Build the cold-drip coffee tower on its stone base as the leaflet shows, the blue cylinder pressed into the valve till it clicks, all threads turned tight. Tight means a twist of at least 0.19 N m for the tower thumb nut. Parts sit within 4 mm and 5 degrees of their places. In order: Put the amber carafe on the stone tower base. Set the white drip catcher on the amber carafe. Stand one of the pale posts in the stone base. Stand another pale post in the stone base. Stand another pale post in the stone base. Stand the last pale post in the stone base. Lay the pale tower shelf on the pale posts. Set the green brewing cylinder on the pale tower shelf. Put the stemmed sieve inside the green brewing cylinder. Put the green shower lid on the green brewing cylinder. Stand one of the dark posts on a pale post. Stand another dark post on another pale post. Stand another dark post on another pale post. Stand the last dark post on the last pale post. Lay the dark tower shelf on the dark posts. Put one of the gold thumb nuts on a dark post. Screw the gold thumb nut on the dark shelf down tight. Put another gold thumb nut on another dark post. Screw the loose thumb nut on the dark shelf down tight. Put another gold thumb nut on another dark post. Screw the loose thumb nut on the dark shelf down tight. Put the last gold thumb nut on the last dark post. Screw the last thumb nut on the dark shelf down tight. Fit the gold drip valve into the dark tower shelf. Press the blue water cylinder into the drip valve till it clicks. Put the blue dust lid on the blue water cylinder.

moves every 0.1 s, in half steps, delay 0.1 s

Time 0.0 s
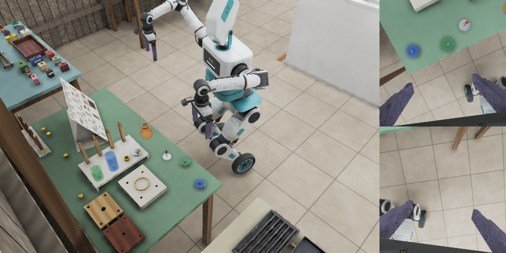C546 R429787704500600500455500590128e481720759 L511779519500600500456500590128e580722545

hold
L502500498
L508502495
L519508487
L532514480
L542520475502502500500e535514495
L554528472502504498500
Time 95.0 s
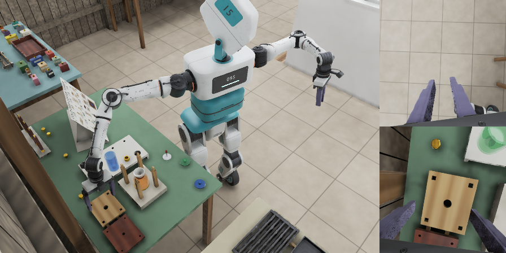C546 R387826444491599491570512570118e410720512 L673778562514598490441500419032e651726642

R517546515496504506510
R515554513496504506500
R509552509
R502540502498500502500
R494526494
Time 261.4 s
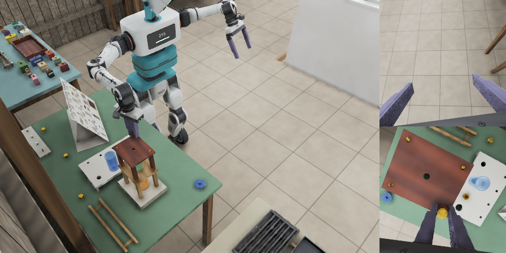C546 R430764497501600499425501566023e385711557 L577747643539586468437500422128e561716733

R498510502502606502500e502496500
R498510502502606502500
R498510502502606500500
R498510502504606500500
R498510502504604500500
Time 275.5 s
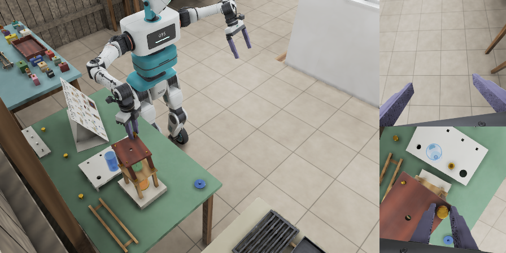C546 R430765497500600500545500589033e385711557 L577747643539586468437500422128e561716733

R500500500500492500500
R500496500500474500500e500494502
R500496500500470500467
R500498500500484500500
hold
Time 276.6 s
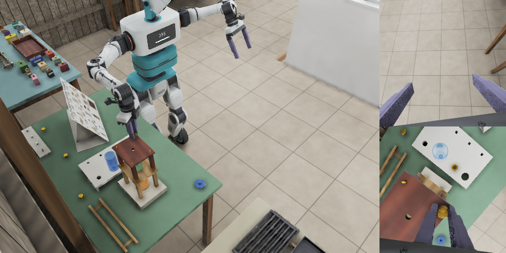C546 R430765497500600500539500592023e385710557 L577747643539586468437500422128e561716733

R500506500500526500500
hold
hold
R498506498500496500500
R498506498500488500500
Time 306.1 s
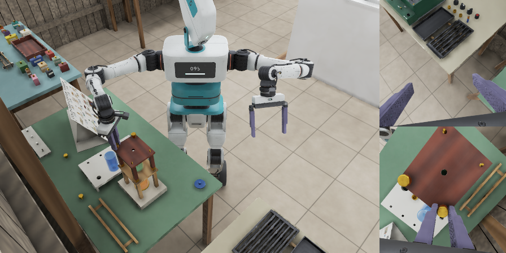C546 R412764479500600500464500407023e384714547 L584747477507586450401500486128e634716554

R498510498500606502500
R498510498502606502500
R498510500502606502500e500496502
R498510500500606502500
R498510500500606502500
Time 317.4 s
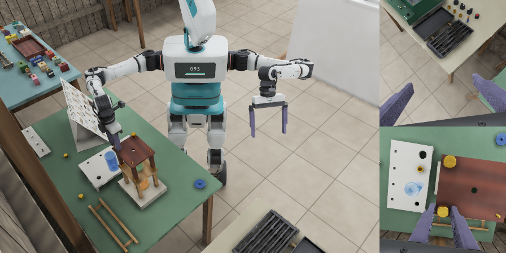C546 R411765479500600500567500426033e384716547 L584747477507586450401500486128e634716554

R500502500500500500493
hold
R500500500500500500493
R500502500
R500506500
R500510500500508500500e498496504
R500510500500542500500
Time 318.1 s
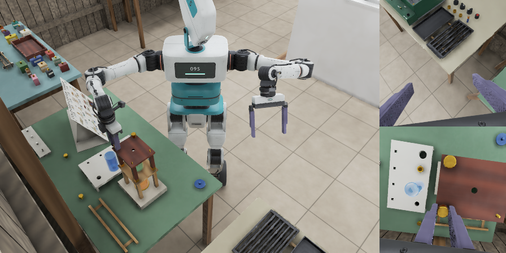C546 R411765479500600500567500426023e384716547 L584747477507586450401500486128e634716554

R498510500500580500500
R498512500500600500500
R500512500500604500500
R500510500500602500500e498498504
R498512500500602500500e498496504
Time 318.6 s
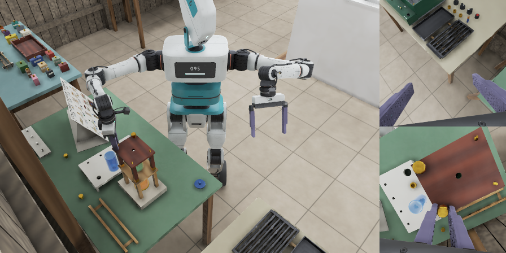C546 R412765479500600500504500400023e384716547 L584747477507586450401500486128e634716554

R498512500500604500500e498502502
R498512500502604500500e500500500
R498512500502602500500
R500512500500602500500
R498512500500604500500
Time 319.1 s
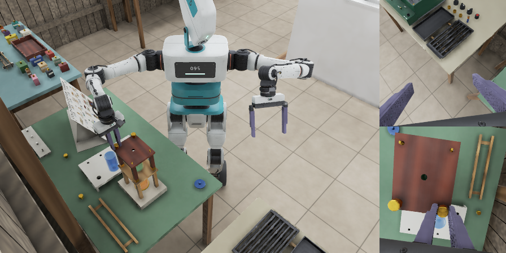C546 R411765479500600500421500439023e384715547 L584747477507586450401500486128e634716555

R498512500502604500500
R498512500502602500500e500498500
R498512500502602500500e500496500
R498512500502604500500e500500500
R498512500502604500500
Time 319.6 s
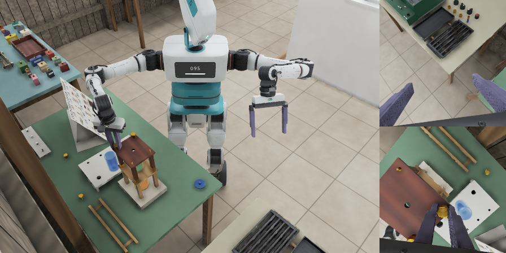C546 R412765479500600500405500530023e383714547 L584747477507586450401500486128e634716555

R498512500502604502500
R498512500502602502500
R498512500500602500504e498496504
R498512500500604500500
R498512500502604500500
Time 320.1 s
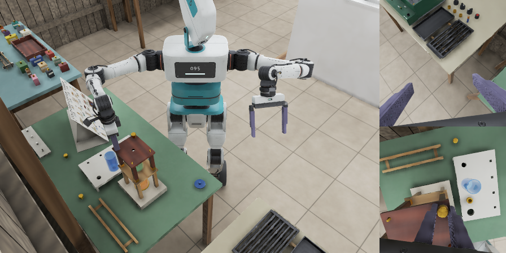C546 R412765479500600499480501598023e384714547 L584747477507586450401500486128e634716554

R498510500502604500500
R498508500502604500500
R498506500500596500500e498496504
R498504500500562500500
hold
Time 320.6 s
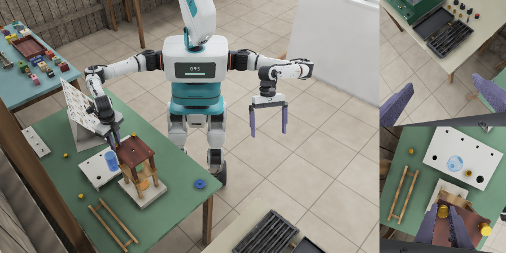C546 R411765479500600500559500580024e384714547 L584747477507586450401500486128e634716554

R500504500
hold
R500504500500502502512
hold
hold
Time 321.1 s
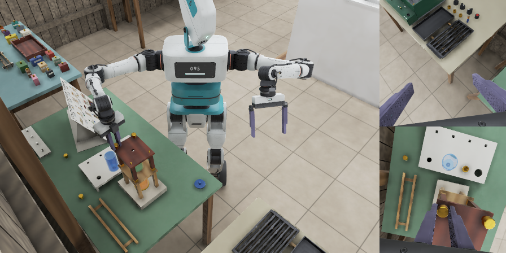C546 R411765479500600500567500574023e384713547 L584747477507586450401500486128e634716555

hold
hold
hold
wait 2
R500474500
R496452500500498500500
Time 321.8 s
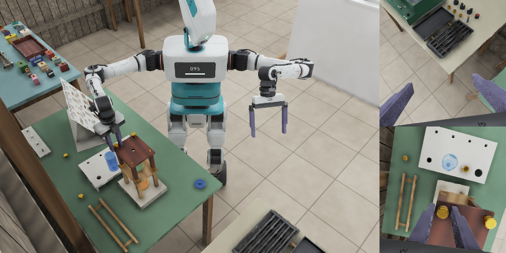C546 R411766479499600500568500574035e384713547 L584747477507586450401500486128e634716555

R478450502498486500500
R453466506494470502504
R425504512492454505500
R407538515489444507506
R399554514487438509500
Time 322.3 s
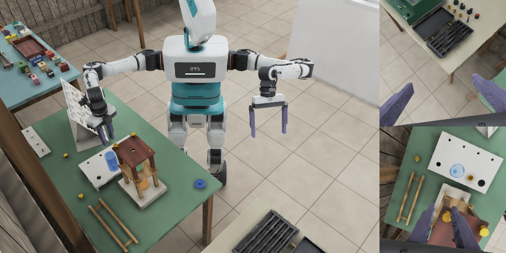C546 R402757481498600496550505586037e381712552 L584747477507586450401500486128e634716555

R399558512487436511500
R403564505489434513500e471524560
R410572495491432515503e480520551
R419580486490430519500
R428588476490432521500
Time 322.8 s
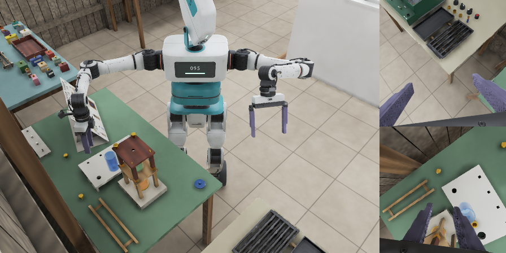C546 R375774482494598482491517598044e372719568 L584747477507586450401500486128e634715555

R440592467490434521500
R451596458490436523500
R460598451490438523500
R464600449492440525503
R468600449494442526500e519530461
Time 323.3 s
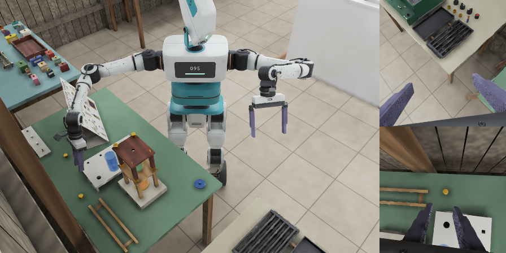C546 R359800473489595469432516572044e372727568 L584747477507586450401500486128e634716555

R472600452494446526500e523534458
R477602462494458522500e525542458
R486600475495470516500
R493576485497484510500
R499550492498494504500
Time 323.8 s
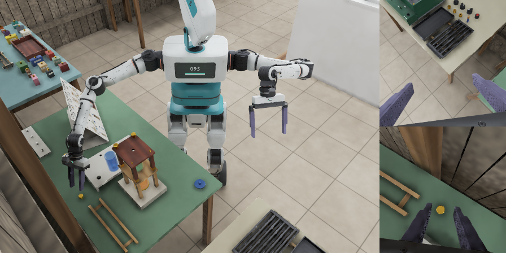C546 R352828462486590460406502535047e378737557 L584747477507586450401500486128e634716554

R502526496
R502510498500500500500
hold
hold
hold
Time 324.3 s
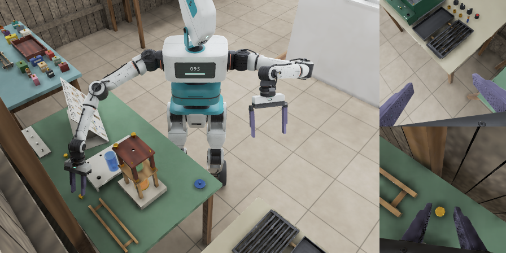C546 R351835461486590459405500532047e380742554 L584747477507586450401500486128e634716554

hold
hold
R502500498
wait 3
R502520498
R504540498
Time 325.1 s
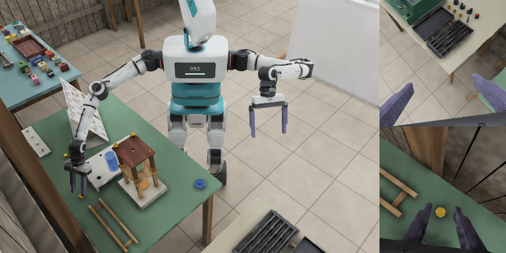C546 R352835461486590459405500532047e381743554 L584747477507586450401500486128e634716554

R504546498
R500538500498500500460
R500522500498500500460
R500508500500500502460
R500500500500500502460
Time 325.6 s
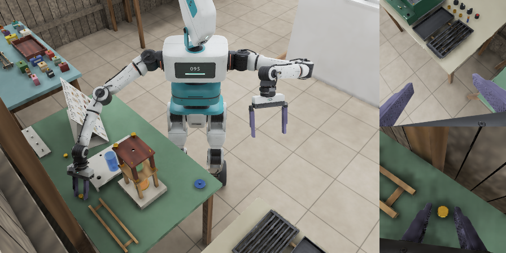C546 R352844461486590458405501532035e384748551 L584747477507586450401500486128e634716554

R500498500500500500476
R498498500
R500496500
R500474500
R500446500500498500500
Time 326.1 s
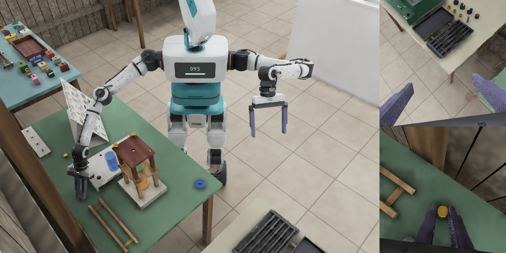C546 R352844461486590458405500532023e384748551 L584747477507586450401500486128e634716554

R508416501504490500500e471448518
R518398499506480500500e472440524
R536392499510464499500
R552394498514448499500
R562394497512438499500
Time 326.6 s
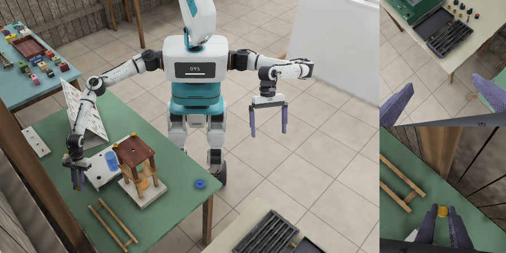C546 R356821461491591460402498517023e377735557 L584747477507586450401500486128e634716554

R564394497510434499500
R564394497508434499500
R565394495506434496500
R569394495504436494500e517464467
R573398496500436494500e523464466
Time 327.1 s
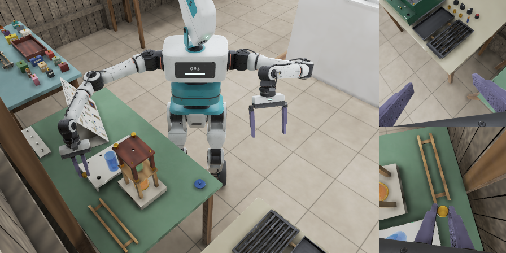C546 R373792460513594469409499459023e378727555 L584747477507586450401500486128e634716555

R581406496496440494500e520466469
R591414495497446492500
R599426492497452492500
R607442492494456494500
R613456491494464494500
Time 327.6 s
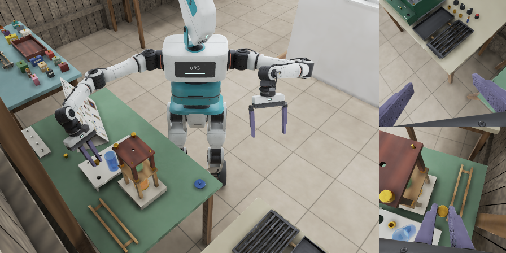C546 R399766459533592481446502416023e385717544 L584747477507586450401500486128e634715555

R617468491494472494500e522488478
R615482491496480496500
R607492492496486496500
R583498492498490496500
R554500496498494498500
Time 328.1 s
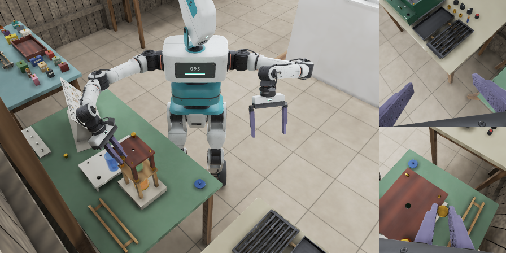C546 R427760456540590485465500406023e390716540 L584747477507587450401500486128e634716554

R526500498
R508500499
hold
hold
hold
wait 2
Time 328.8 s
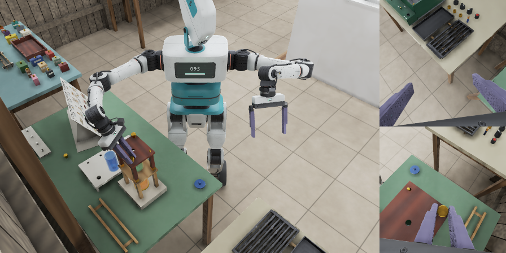C546 R434760456541590485468499405023e392717538 L584747477507586450401500486128e634716554

R498498502
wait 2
R500500500
hold
R500502500
R498506500
R498510502
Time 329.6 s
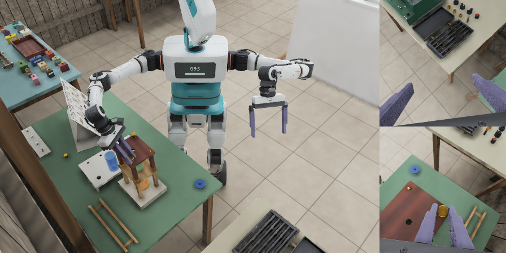C546 R434760456541590485468499405023e392717538 L584747477507586450401500486128e634716554

R498514502
R500512500
hold
hold
hold
